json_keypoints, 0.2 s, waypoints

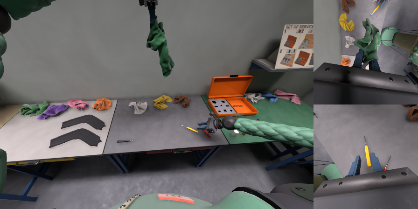R 578 -381 890, 40 59 -70, 83 -56 0, 30. L 700 -48 1500, -1 -9 -100, -100 9 0, 18. Base. Head -5 44. Camera 144 -12 1582, 71 -6 -70, -9 -100 0
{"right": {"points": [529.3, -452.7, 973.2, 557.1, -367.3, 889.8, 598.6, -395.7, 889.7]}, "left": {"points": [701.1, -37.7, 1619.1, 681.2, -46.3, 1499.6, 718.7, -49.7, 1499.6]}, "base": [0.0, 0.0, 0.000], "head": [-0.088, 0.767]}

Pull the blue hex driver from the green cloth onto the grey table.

{"right": {"points": [539.8, -442.2, 1002.7, 569.0, -347.3, 930.7, 611.6, -373.9, 930.5]}, "left": {"points": [701.6, -44.9, 1589.8, 686.2, -54.2, 1470.3, 714.8, -56.8, 1470.3]}}
